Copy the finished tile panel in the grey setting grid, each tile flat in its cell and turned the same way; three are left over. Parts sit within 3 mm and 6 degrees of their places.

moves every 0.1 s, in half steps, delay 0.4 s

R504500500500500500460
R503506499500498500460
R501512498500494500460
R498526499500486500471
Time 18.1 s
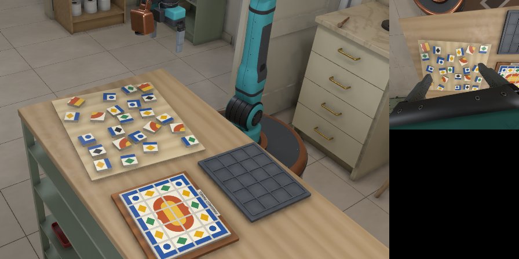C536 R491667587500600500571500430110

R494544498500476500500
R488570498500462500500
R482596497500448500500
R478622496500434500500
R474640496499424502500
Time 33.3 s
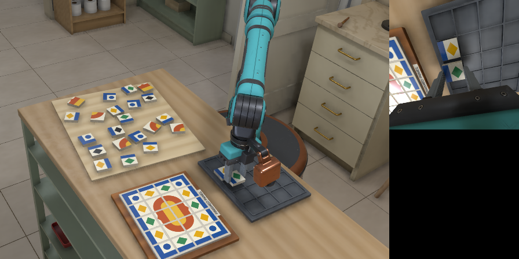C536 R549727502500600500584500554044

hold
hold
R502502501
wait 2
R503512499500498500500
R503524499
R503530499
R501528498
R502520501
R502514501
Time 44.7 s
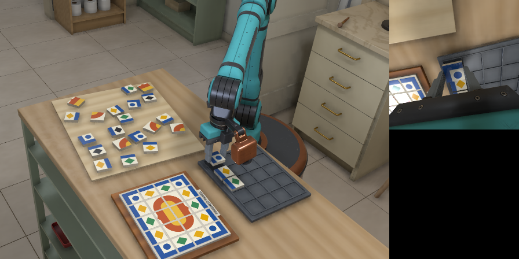C536 R535728523500600500584500554044

hold
hold
hold
hold
R503502499500500500510
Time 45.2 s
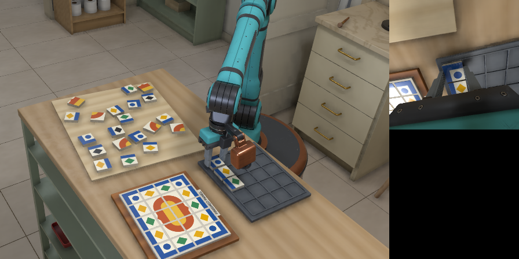C536 R535732523500600500584500555044

R503502499500500500509
hold
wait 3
R502494501
R502484501
R499472502
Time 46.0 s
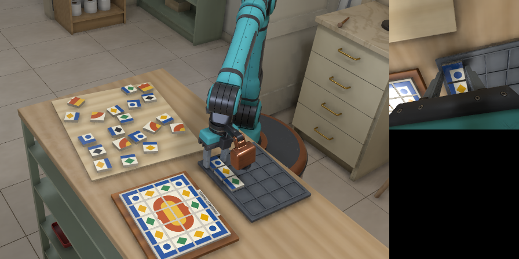C536 R535732523500600500584500555053

R495464502500496500500
R483462504500488500500
R467464509500476500500
R446470518502462501500
R424478525502448501500
R405486530502434501500
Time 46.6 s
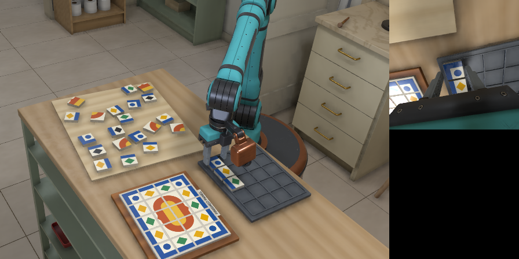C536 R535728524500600500583500555053

R387494534500424500500
R376500538500418500500
R373504542499414502500
R376506540499416502500
R383510537499420502500
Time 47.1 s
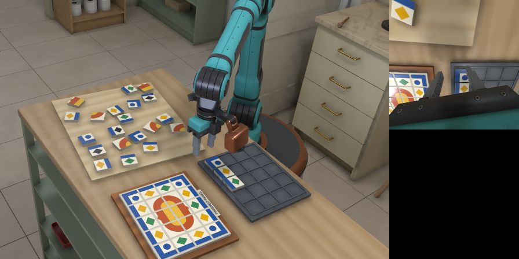C536 R521722528500600500562500579053

R398516532501430503500
R415522526501444503500
R439524520501458503500
R461524513502472501500
R478518507502484501500
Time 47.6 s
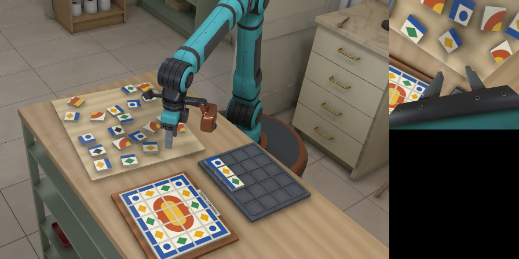C536 R496723535501600499509501600053

R492514503
R497510501
R502506501
hold
hold
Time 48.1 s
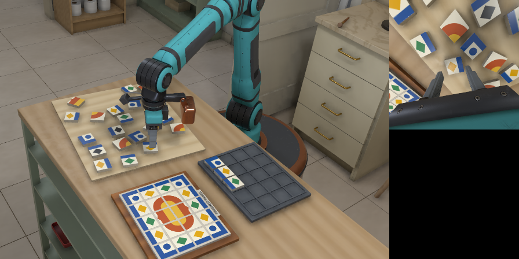C536 R485727539501600500483500599053

R503516499
R502528501
R502536501
R500532500
R502522501
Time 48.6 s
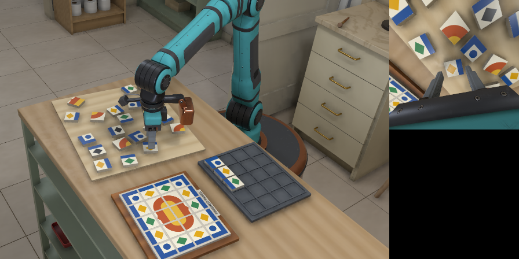C536 R485729539500600500483500599053

R503514499500500500482
hold
hold
hold
hold
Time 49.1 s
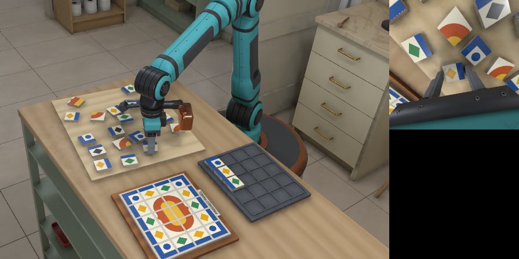C536 R485734539500600500483500599051

hold
R502488501
R503474499
R509460499
R518454498499498502500
R536454496500494500500
R557458492500490500500
R584468487500484500500
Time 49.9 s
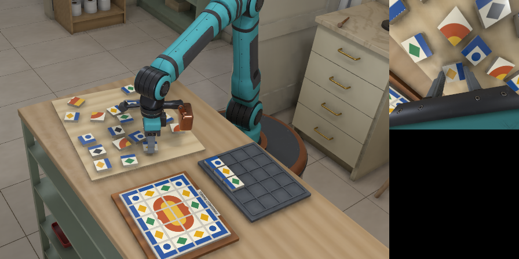C536 R484732539500600500483500599044

R611478484500480500500
R634488480500474500500
R650494478500472500500
R657502476500470500500
R659506475500470500500
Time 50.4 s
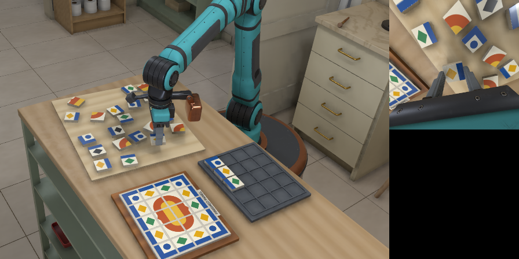C536 R494724537500600500477500597044

R654510477499470497500
R643514479499472497500
R620520483501478498500
R595522487501482498500
R566522491501488498500
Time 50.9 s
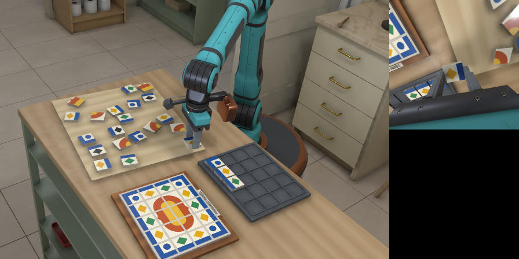C536 R523723533499600500459499591044

R541520494
R522514498
R511508498500498500500
hold
hold
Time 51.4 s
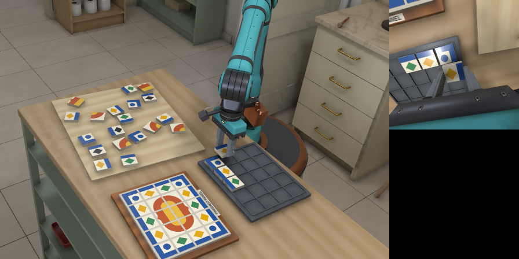C536 R544726530500600500447500585044

hold
hold
hold
hold
R502512501
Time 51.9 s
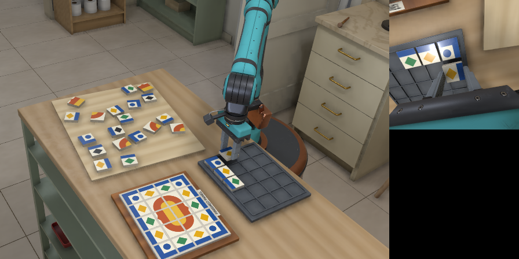C536 R546727530500600500445500584044

R500524500
R500530500
R501528498
R503520499
R502514501
hold
R502504501
hold
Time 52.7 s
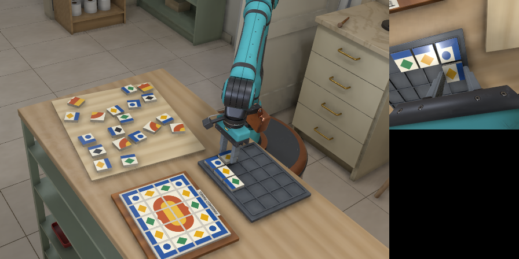C536 R545732530500600500445500584044

hold
hold
R503502499500500500510
R503502499500500500509
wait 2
R502500501
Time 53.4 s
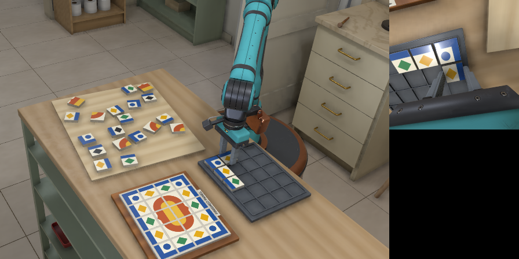C536 R545732530500600500445500584045

R502490501
R502478501
R499468504500502500500
R492462510
R477464521500504500500
R459466536500504500500
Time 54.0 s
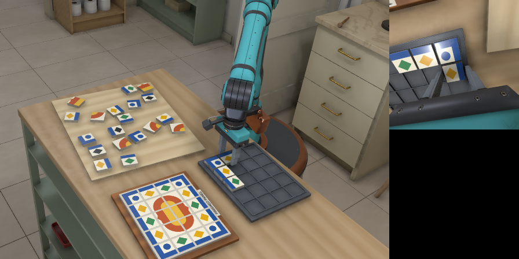C536 R545731530500600500445500584053

R436474555500508500500
R415482572499510502500
R398490589499512502500
R385496600499512502500
R378500606502514501500
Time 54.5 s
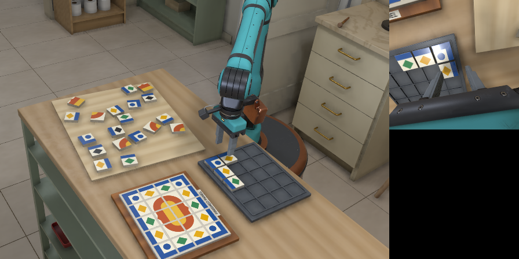C536 R540724535501600500448500585053

R375500609502514501500
R375502609502514501500
R374502611501514503500
R374502611501514503500
R374502611501514503500
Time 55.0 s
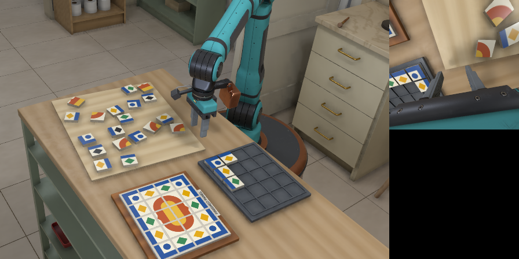C536 R517722554501600500455501589053

R375502609501514503500
R375506609501514503500
R382510603502514501500
R391516595502514501500
R408520578502512501500
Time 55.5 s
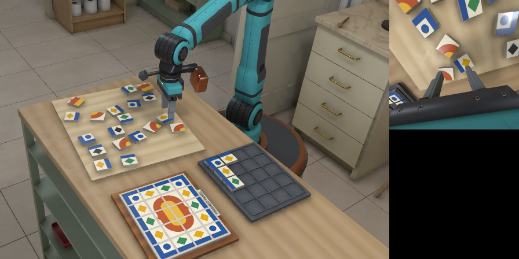C536 R491722576501600499464501593053

R427524562501510503500
R449522543
R470520527
R486516514
R495514507
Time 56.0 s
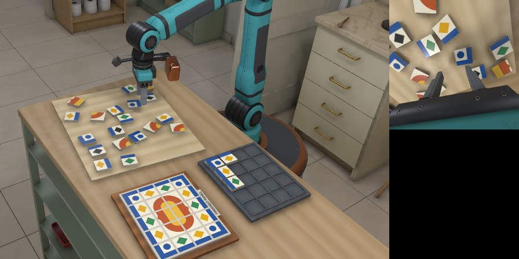C536 R470725594501600499472501596053

hold
hold
hold
hold
R503516497
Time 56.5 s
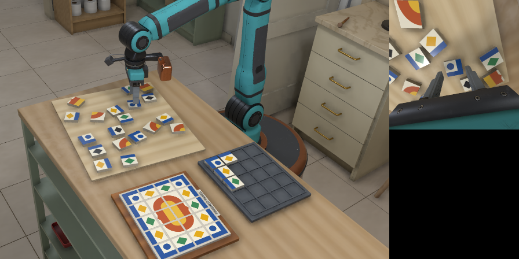C536 R465728598500600500473500596053

R503528497500502500500
R503536497
R503532499
R503522499
R503512499500500500482
R503506499
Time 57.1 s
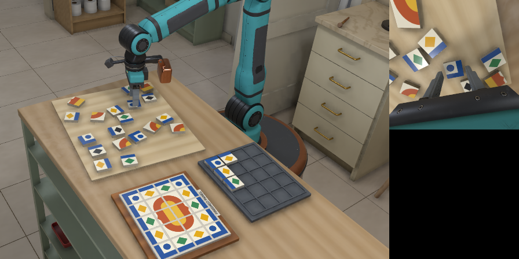C536 R466732597500600500474500596053

hold
hold
hold
hold
R503488499
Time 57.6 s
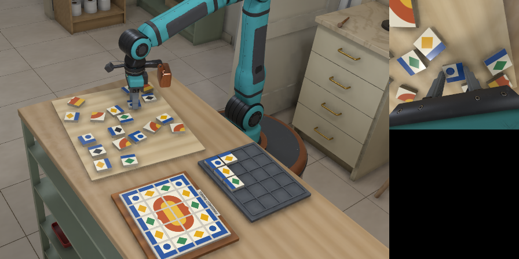C536 R465734597500600500474500597044

R503474499
R508460497
R518454492
R537454482500498500500
R558458471500494500500
R586468454500492500500
R613478440500490500500
R635488425500488500500
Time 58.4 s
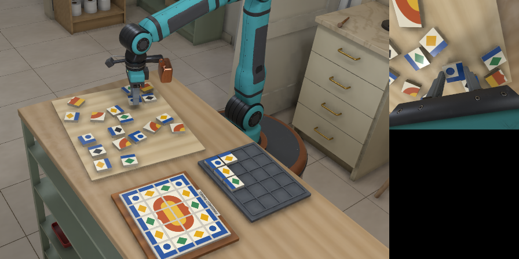C536 R467727596500600500474500596044

R651496418500486500500
R661498414500486500500
R664502413499486497500
R666502411499486497500
R666502411499486497500
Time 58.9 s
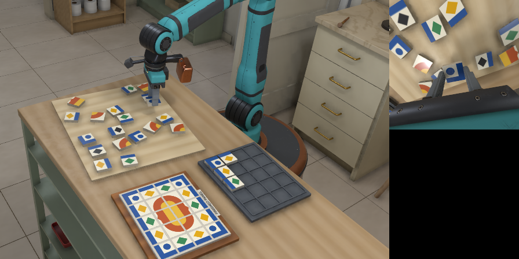C536 R489722585499600500467499594044

R666502411499486497500
R666502411499484497500
R665504411499484497500
R664506413499484497500
R656510416499486497500
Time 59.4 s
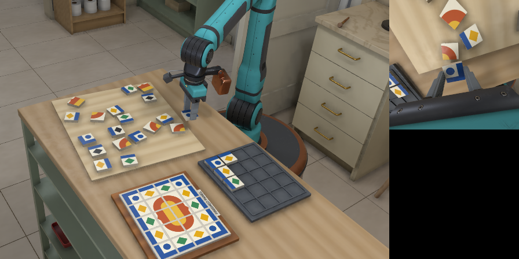C536 R521722568499600500458499591044

R645514423499488497500
R621520435499490497500
R597522447499492497500
R567524464
R543520476501496498500
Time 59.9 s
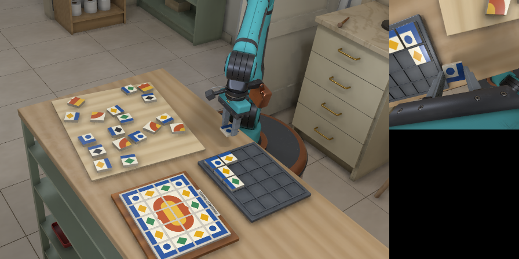C536 R552723551499600500449499586044

R524514488
hold
R505504498
hold
hold
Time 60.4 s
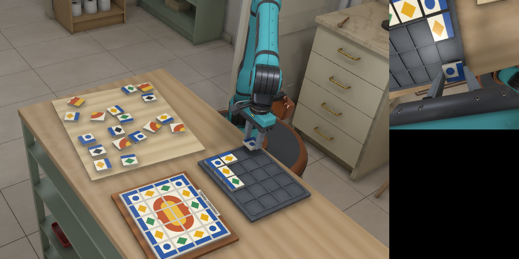C536 R566727544500600500446500584044

hold
hold
R502504501
hold
hold
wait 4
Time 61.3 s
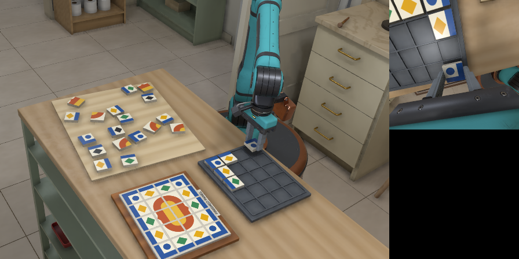C536 R567728544500600500446500584044

hold
R503512499
R502522501
R502528501
R500526500
R503520499
R503514499
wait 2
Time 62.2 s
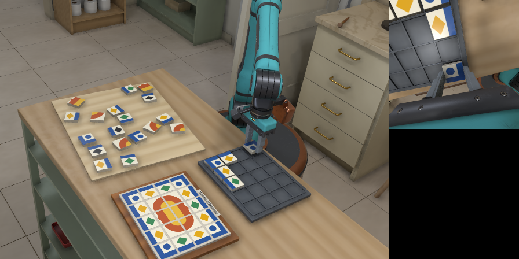C536 R566731544500600500446500584044

hold
R502504501500500500510
R502504501500500500509
hold
hold
R503494499
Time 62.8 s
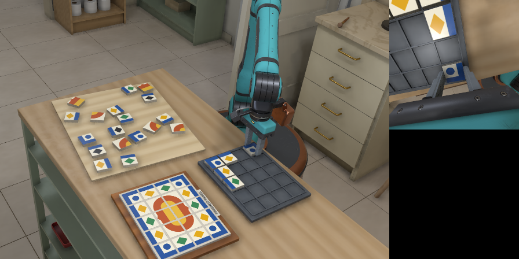C536 R566732544500600500446500584045

R503484499
R499472497
R493464497
R477462493500502500500
R455464489499504502500
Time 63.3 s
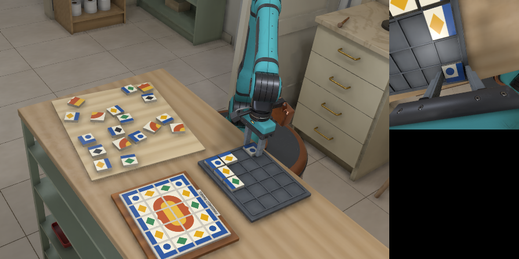C536 R566732544500600500446500584053

R425470482499506502500
R396478475499508502500
R368486469500508500500
R346494465500510500500
R333498462500512500500
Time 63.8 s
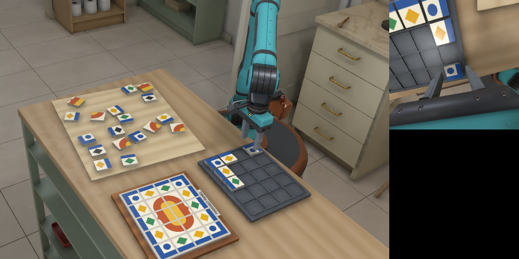C536 R560725542500600500447500585053

R327502460501512503500
R325502459501512503500
R323502460501512503500
R323502460499512502500
R323504460499512502500
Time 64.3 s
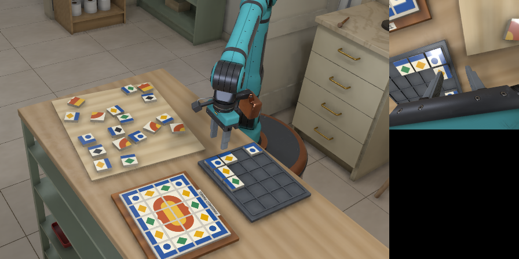C536 R530722535501600500453501588053

R329508461499512502500
R339512462499510502500
R358518467499510502500
R384522473499508502500
R415524481
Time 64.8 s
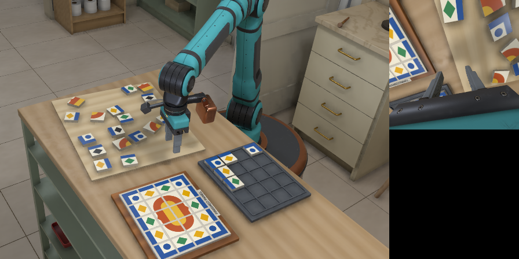C536 R495723527501600500460500592053

R445524488501504503500
R471518493
R489516496
hold
hold
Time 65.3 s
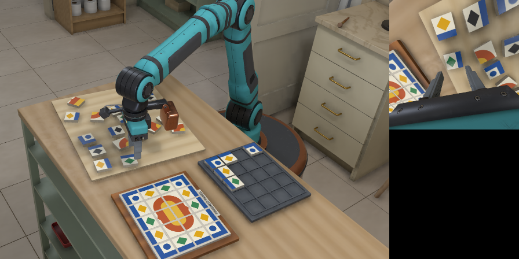C536 R472727522501600500465500594053

hold
hold
R500516500
R500530500
R500536500
R503532499
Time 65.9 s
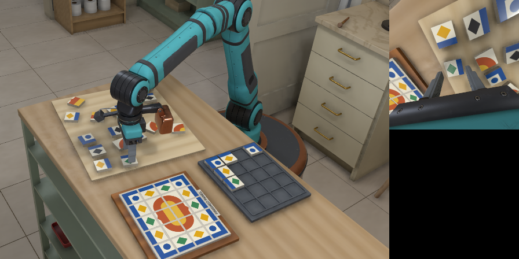C536 R470728521500600500465500594053

R503520499
R503512499499500502482
hold
hold
R504502501500500500500
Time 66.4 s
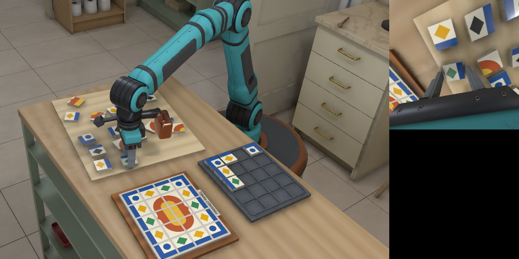C536 R470734521500600500465500594053

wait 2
R502488501
R503474499
R508460501
R516454502
R536454505500498500500
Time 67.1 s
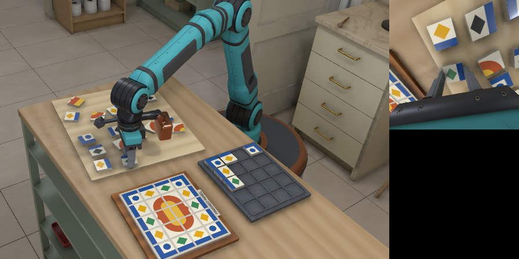C536 R470734521500600500465500594044

R557460509500496500500
R585470513500494500500
R611478519500492500500
R633486523500490500500
R649494525501488498500
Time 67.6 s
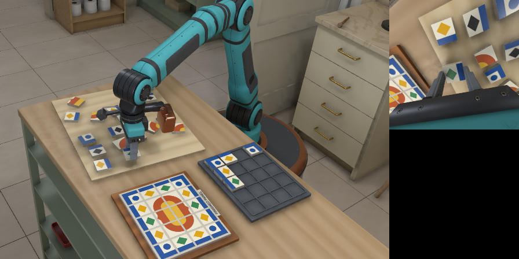C536 R474726522500600500465500594044

R656500527501488498500
R661502527501488498500
R660500529501488498500
R661500527501488498500
R661502527501488498500
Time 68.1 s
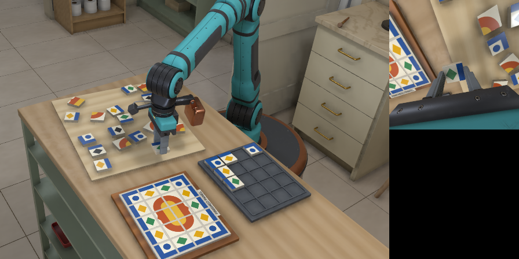C536 R499723526500600500458500591044

R661506527501488498500
R653510526500490500500
R640514525500490500500
R618520521501492498500
R594522517501494498500
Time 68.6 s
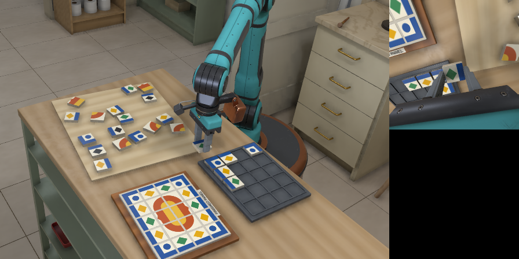C536 R531723532500600500451500587044

R565524510501496498500
R541520505
R523514502
hold
hold
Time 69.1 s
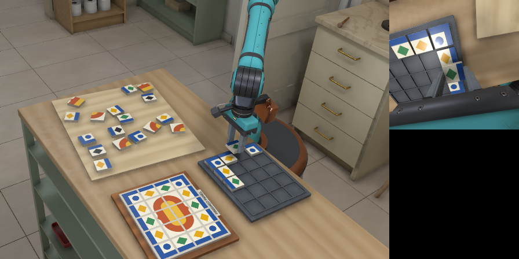C536 R553726537499600500447500585044

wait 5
R500512500500498500500
R500522500
R500528500
R503526499
R503520499
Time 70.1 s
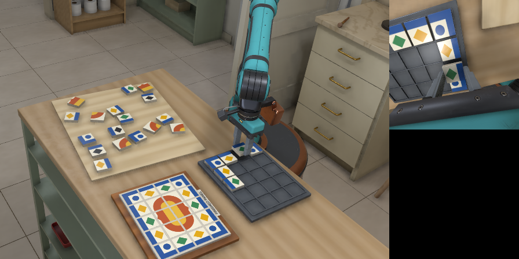C536 R556728537500600500446500584044

R502516501
hold
hold
hold
R503504499500500500510
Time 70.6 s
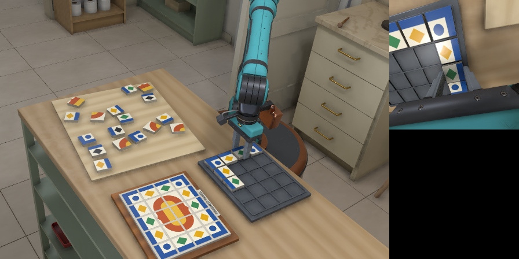C536 R556732537500600500445500584044

R503502499500500500509
hold
hold
hold
R503490499
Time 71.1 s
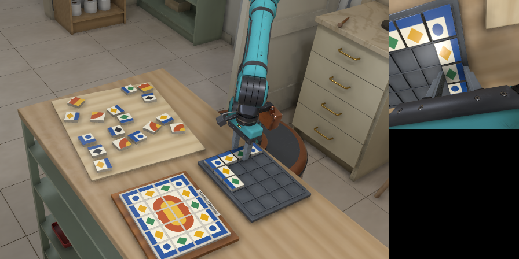C536 R556733537500600500446500584053

R502480501
R499466504
R491462507500502500500
R475462516500506500500
R458466527500510500500
R435474542500514500500
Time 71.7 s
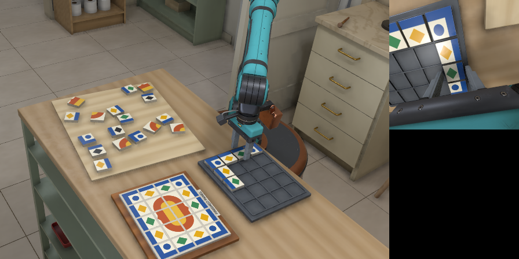C536 R556730537500600500445500584053

R413480555500518500500
R394490565500522500500
R381496572499524502500
R375502576501524503500
R374506578501524503500
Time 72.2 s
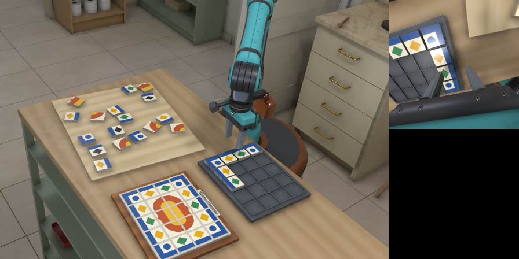C536 R546723543501600500451500587053

R379510576501524503500
R388514571501522503500
R407520559501520503500
R425524546502516501500
R449524532
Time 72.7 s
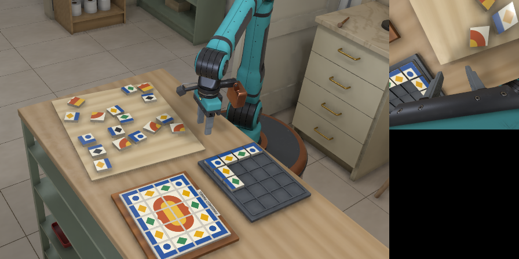C536 R521723557501600500466501594053

R469522520500506500500
R486518510
R497514503499502502500
hold
hold
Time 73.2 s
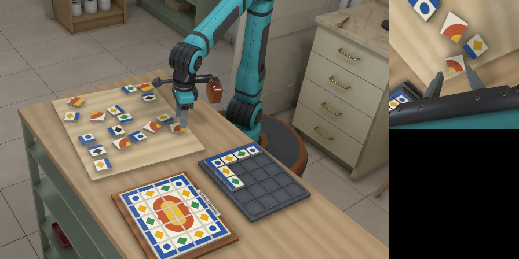C536 R506727567501600500476500597053

hold
hold
R501516498
R501530498
R501536498
R501532498
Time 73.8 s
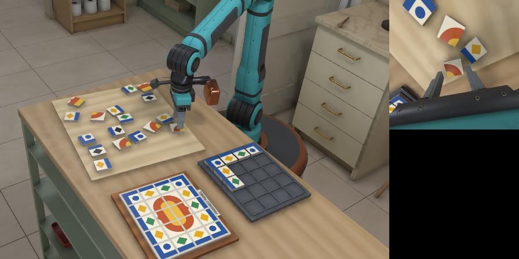C536 R505728567500600499477501597053

R503520499500502500500
R502512501500502500482
hold
hold
hold
